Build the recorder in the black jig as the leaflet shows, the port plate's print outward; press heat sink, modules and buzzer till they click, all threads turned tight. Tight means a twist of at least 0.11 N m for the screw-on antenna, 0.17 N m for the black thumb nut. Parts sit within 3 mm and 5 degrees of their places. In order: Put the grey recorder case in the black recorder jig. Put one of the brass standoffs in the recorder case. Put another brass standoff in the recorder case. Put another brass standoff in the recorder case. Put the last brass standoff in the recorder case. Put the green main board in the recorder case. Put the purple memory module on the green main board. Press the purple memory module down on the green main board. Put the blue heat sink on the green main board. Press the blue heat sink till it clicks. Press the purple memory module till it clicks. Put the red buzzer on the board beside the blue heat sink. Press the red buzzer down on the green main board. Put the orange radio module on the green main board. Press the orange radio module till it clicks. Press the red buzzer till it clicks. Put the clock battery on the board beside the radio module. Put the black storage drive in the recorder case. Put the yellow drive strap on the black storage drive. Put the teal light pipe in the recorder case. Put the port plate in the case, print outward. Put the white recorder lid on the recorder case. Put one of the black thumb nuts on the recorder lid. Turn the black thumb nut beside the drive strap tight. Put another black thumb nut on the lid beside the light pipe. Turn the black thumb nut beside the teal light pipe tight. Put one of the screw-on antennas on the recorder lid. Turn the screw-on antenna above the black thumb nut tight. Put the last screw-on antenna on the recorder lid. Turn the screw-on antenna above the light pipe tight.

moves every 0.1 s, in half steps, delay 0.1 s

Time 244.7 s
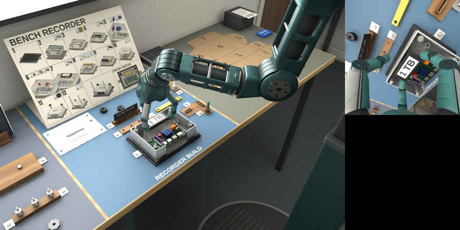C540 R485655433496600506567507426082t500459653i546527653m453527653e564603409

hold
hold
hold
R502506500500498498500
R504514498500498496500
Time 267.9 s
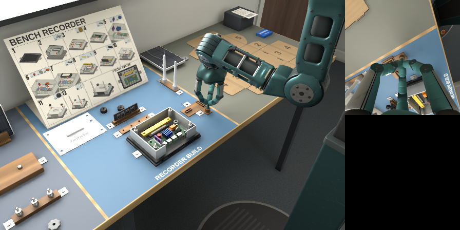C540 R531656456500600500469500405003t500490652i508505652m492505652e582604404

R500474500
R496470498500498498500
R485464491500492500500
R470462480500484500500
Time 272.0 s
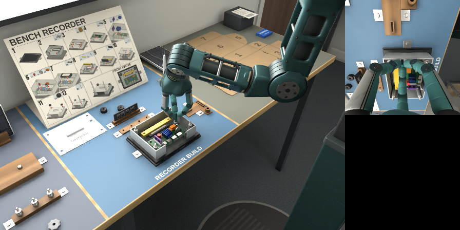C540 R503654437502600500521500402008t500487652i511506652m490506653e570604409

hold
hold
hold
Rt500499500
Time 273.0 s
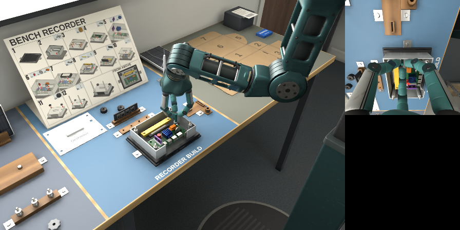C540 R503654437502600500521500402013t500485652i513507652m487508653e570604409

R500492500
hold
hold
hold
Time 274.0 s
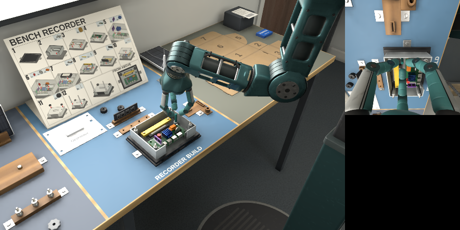C540 R503652437502600500521500402019t500482652i515509652m485509653e570604409

hold
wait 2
R492494503500498500500
R482488505500494500500
R461484509500486500500
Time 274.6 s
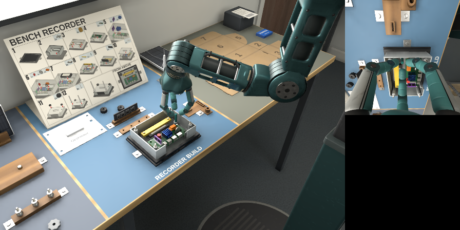C540 R503652437502600500522500402019t500482652i516509653m485509653e570604409

R439484513500476500500
R411488519498468502500
R394496523498462502500
R388506525500460502500
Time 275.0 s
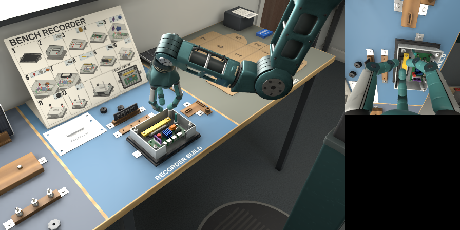C540 R491649440502600500536500407019t500482652i516509653m485509653e560603411

R394514523500460502500
R411520519500466502500
R429524516498472502500
R451520510500482502500
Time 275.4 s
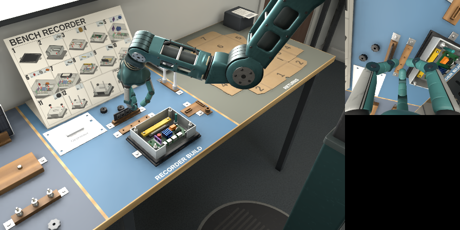C540 R469651445501600500560499420019t500482652i516509653m485509653e544598415

R470514506500488504500
R486506501
hold
hold
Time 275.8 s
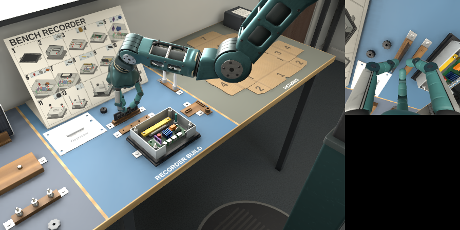C540 R462654446500600500567500426019t500482652i516509653m485509653e538595417

R500500500500500500500
hold
hold
R500504500
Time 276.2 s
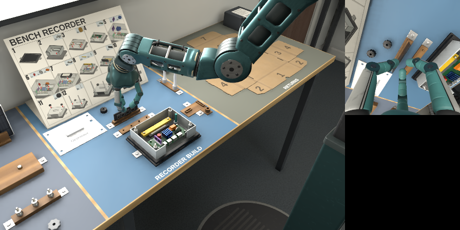C540 R462654446500600500567500426019t500482652i516509653m485509653e538595417

R500506502
R500512502
R498518504
R498520502
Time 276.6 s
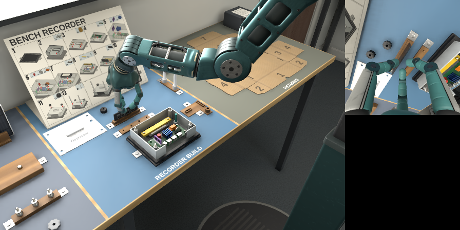C540 R462656446500600500567500426019t500482652i516509653m485509653e538595417

R498520502
R500514500
R502510500
hold
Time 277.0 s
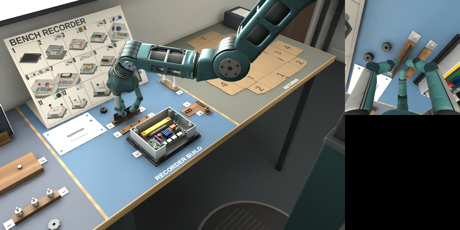C540 R461660447500600500567500426019t500482652i516509653m485509653e537595417

hold
hold
Rt500503500i497499500m503498500
Rt500505500i496497500m505497500
Rt500505500m505497500
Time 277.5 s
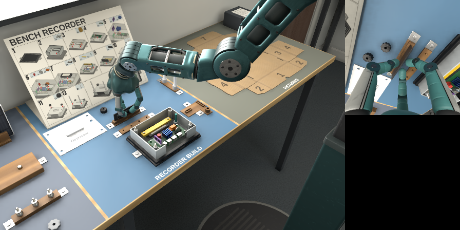C540 R462660447500600500567500426016t500484652i514508653m486508653e537595417

Rt500505500i495497500m505497499
Rt500505500i495497500m505497499
Rt500500499i495497500m501499500
Rt500499499i494497499
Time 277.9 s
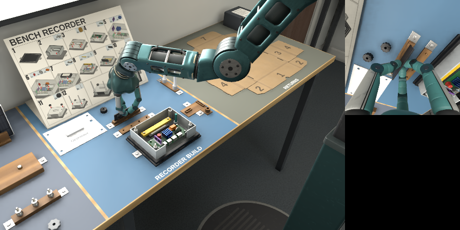C540 R462660447500600500567500426006t500488653i510506653m491505653e537595417

Rt500505498i495497497m506497497
Rt500515494i487492491m516491490
Rt500522489i479488484m523487483
Rt500523487i476486481m524486481
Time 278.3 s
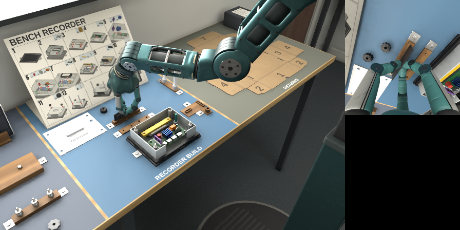C540 R462660447500600500567500426001t500489653i507504652m493504652e537595417

Rt500522486
Rt500522487m523486482
Ri478486482m523486482
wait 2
R500496500
R500492500i478486482m522486482
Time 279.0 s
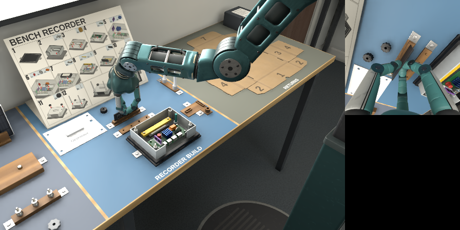C540 R462660447500600500567500426000t500490652i506503652m494503651e537595417

R500484500i478486482m522486482
R502478498i478485482m522485482
R507470493i478485482m522485482
R515462487i478485482m522485482
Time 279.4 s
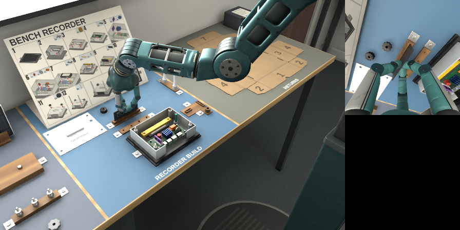C540 R462657447500600500567500426000t500490652i506503652m494503651e538595417

R532456473i478485482m522485482
R551454458i479485482m522485482
R569458442i479485482m521485482
R583466433498500498500i479485482m521485482
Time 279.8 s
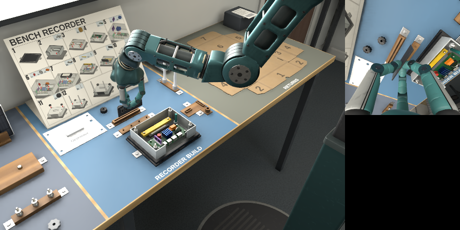C540 R468649442500600500567500426000t500490652i506503652m494503651e544598414

R590480426i479485482m521485482
R590492424t500522486i479485482m521484482
R586504427i479485482m521484482
R581512433i479484482m521484482
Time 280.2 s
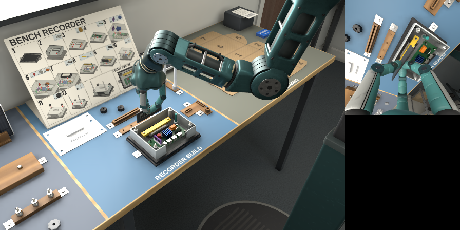C540 R485644427500600500568500426000t500490652i506503652m494503651e561603409

R571516442i479484483m521484483
R558516453i480484483m521484483
R539512467498500498500i480484482m521484482
R524508478i480484482m521484482
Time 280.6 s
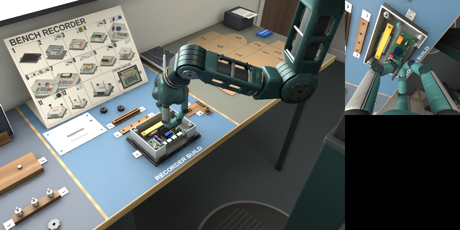C540 R500646415500600500567500426000t500490652i506503652m494503651e576604408

R511504491i480484482m520483482
Ri480484483m520483483
R500500500i480484483m520483483
Ri480484483m520483483
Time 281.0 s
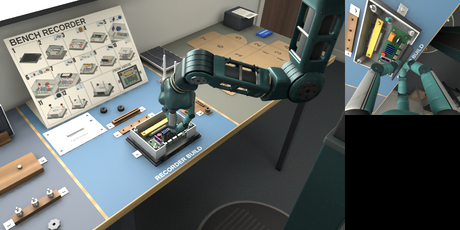C540 R503647412501600499567499426000t500490652i506503652m494503651e579604408

Ri480484483m520483483
R500502500i480484483m520483483
R500506500502500500500i481484483m520483483
R500512500502500502500i481484483m520483483
R500520500i481484483m520483483
R500526500i481484483m520483483
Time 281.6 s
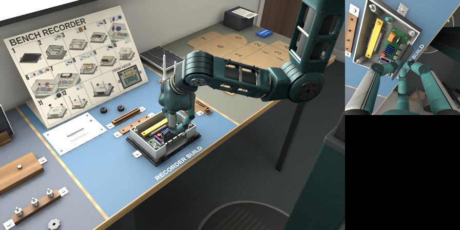C540 R503649412500600500567499426000t500490652i506503651m494503651e579604408

R500528500i481484484m520483483
R500528500t500523486i481484484m519483483
R500524500i481483484m519483483
R500518500i481483484m519483483
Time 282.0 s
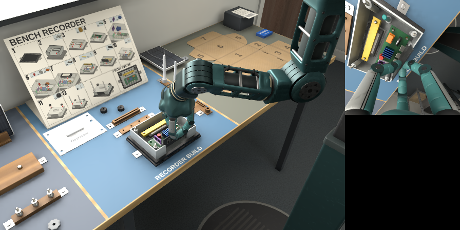C540 R503654412500600500567500426000t500490652i506503652m494503651e580604408

R500514500i481483484m519483483
R500508500i481483483m519483483
R500506500i481483483m519483483
Ri482483484m519483484
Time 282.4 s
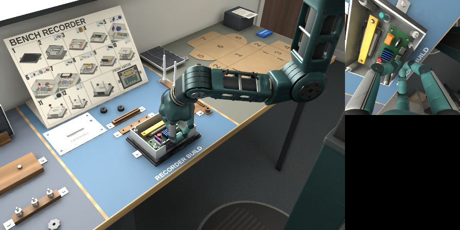C540 R503657412500600500567500426000t500490652i506503652m494503651e580604408

Ri482483484m519483484
Ri482483484m519482483
Ri482483484m519482483
Rt500518490i485488489m515488489
Rt500506497i495495497m505495497
Rt500499500i501500500m499500500
Rt500499500
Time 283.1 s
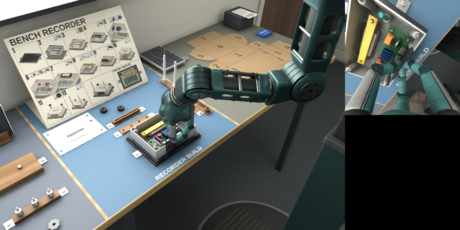C540 R503658412500600500567500426000t500489653i506504652m494504652e581604409

Rt500499499i501501499m499501499
Rt500499499i502501499m498501499
Rt500497499i504502500m496502500
hold
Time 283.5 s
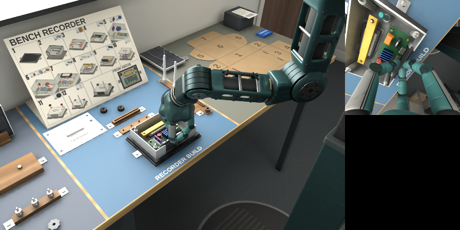C540 R503658412500600500567500426005t500486653i508505652m492505651e581604409

Ri503502500m497502500
Rt500501500i502501500m498501500
Ri502501501m498501501
hold
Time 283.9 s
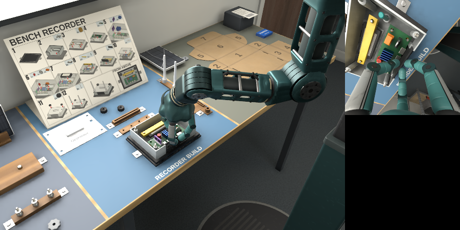C540 R503658412500600500567500426012t500484652i512507652m488507651e581604409

hold
Rt500499500
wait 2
R500496500
R500492500
R500486500
R500484500
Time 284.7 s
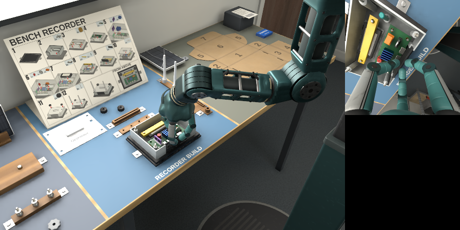C540 R503657412500600500567500426014t500484652i513508653m487508652e580604408

R500486500
R500490500
R500494500
hold
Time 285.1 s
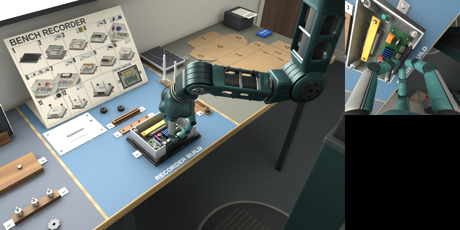C540 R503654412500600500567500426014t500484652i513508653m487508652e580604408

hold
hold
Ri508505499m491505499
Ri512507502m487507502
Ri515509503m481511505
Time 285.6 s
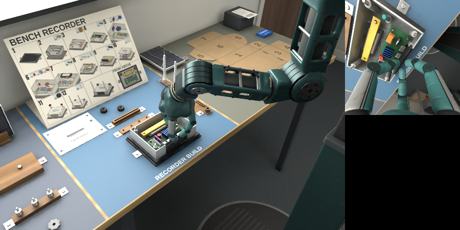C540 R503654412500600500567500426016t500484652i514508652m485508652e580604408

Ri517510503m481511504
Ri515509501m480511502
Ri515508500m480512500
Ri514508499m480512499
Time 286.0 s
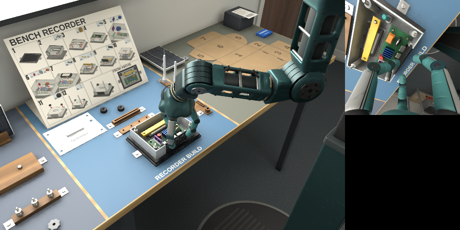C540 R503654412500600500567500426049t500484652i534519655m463522657e580604408

Ri514508498m480512497
Ri514508498m483510497
Ri510506498m487507498
Rm491505498
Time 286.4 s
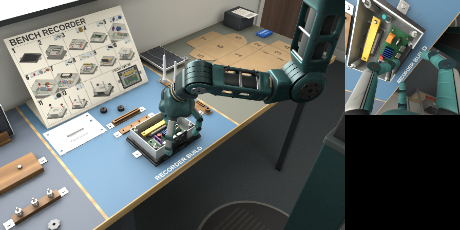C540 R503654412500600500567500426080t500484652i551529654m438536655e580604408

Rm493504498
hold
R500494502500504500500
R501490506500508502500
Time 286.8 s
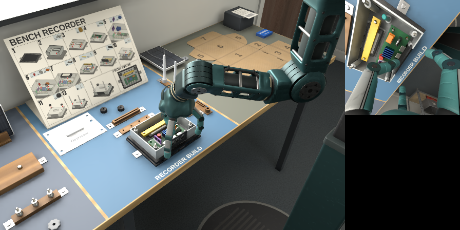C540 R503654412500600500567500426093t500484652i556532653m428541653e580604408

R501488516500518502500
R504488524498530502500
R503492532496542502500
R503498536496548502500
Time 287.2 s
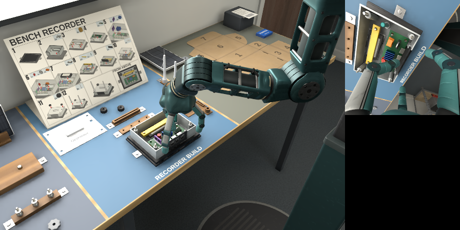C540 R504652415499600499558500418093t500484652i556533653m427542652e580604408

R501506534496544500500
R500510528496534500500
R502512518498522500500
R503512508500512500500
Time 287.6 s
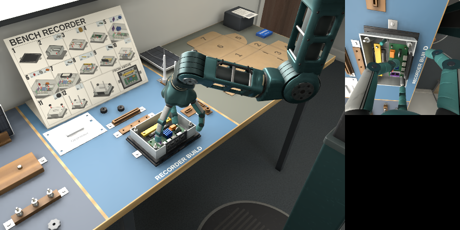C540 R504652421497600496531498405093t500484652i556533653m427542652e577604408

R500508502
hold
R500500500
hold
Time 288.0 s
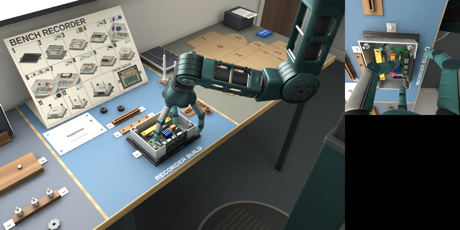C540 R504654422497600497526498404093t500484652i556533653m427542652e576604408

hold
R500502500
hold
R500506502
R500508502
R500510502
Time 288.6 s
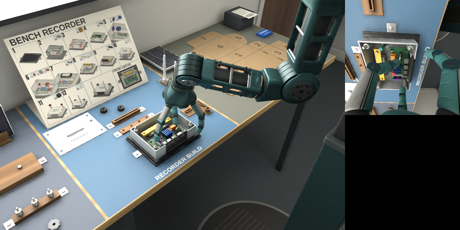C540 R504655422497600497526498404093t500484652i556533653m427542652e576604408

R500510500
hold
R502504498
hold
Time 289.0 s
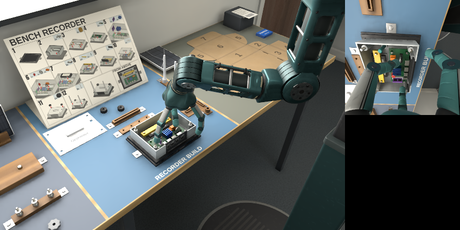C540 R504656423497600497526498404093t500484652i556533653m427542652e577604408

R502502498
hold
hold
hold
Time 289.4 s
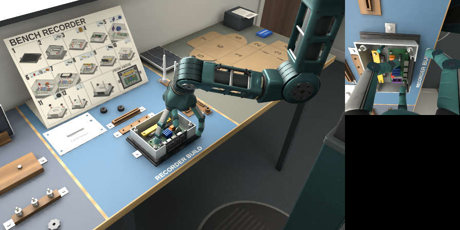C540 R504657422497600497526498404093t500484652i556533653m427542652e577604408

hold
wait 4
R502500500
hold
hold
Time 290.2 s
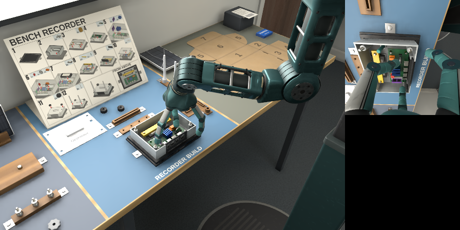C540 R505657422497600497526498404093t500484652i556533653m427542652e577604408

hold
R500500498
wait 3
R502500500
hold
hold
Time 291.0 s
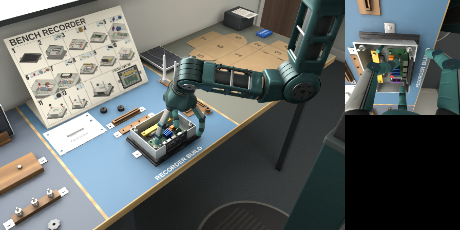C540 R505657422497600497526498404093t500484652i556533653m427542652e577604408

hold
hold
R500500498
hold
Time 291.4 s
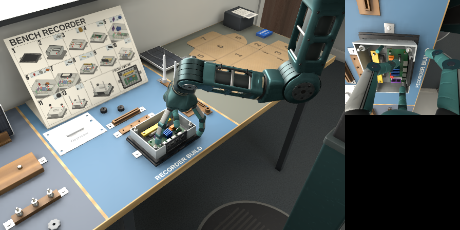C540 R505657422497600497526498404093t500484652i556533653m427542652e577604408

hold
R500500502
R500498502
R498496502
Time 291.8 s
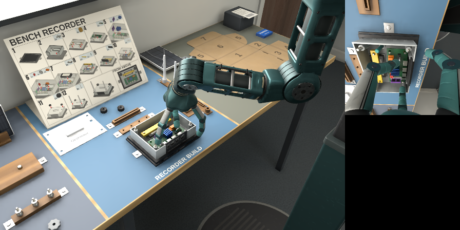C540 R505657422497600497526498404093t500484652i556533653m427542652e577604408

R496494502
R496490504
R498486502
R498486502
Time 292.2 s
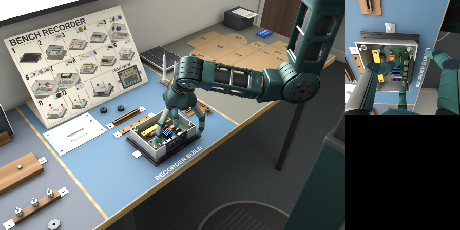C540 R504656422497600497526498404093t500484652i556533653m427542652e577604408

R498488500
R500492500
hold
hold
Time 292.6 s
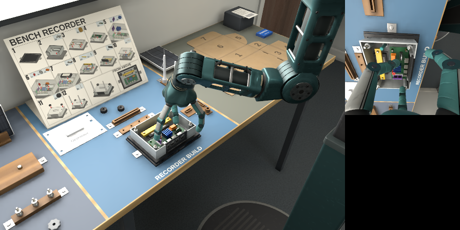C540 R504653422497600497526498404093t500484652i556533653m427542652e576604408

hold
Ri481489500
Ri483490501
Ri487492502
Ri489494502
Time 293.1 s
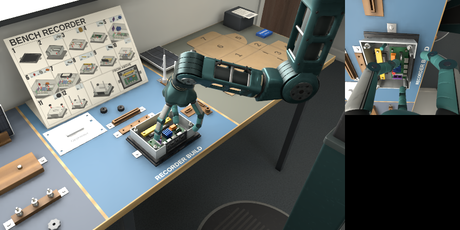C540 R504653422497600497526498404083t500484652i543525653m427542652e576604408

Ri488493501
Ri487493500
Ri487492499
Ri487492498
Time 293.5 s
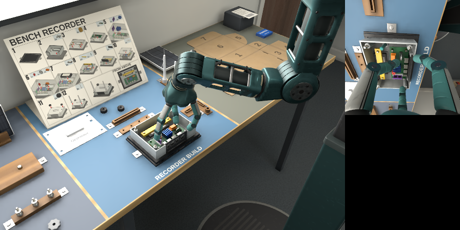C540 R504653422497600497526498404073t500484652i530517655m427542652e576604408

Ri487493498
hold
hold
hold
